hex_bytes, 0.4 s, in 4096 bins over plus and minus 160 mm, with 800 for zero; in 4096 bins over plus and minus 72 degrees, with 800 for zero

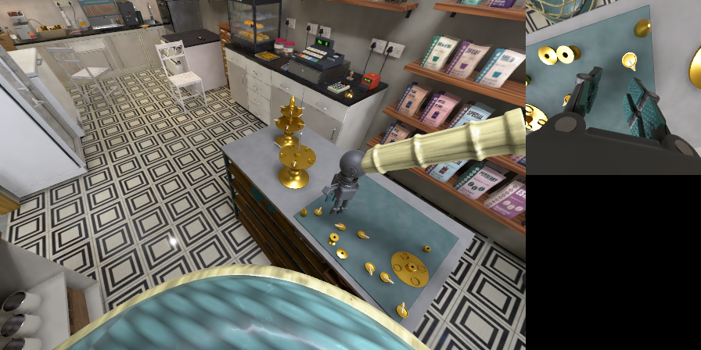R 285 662 438, 0 100 1, -8 0 100, 47. Base. Camera 1642, 0 74 67, 100 0 0

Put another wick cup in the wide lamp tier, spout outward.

64E5D6A3D7FF8089E5956800800800
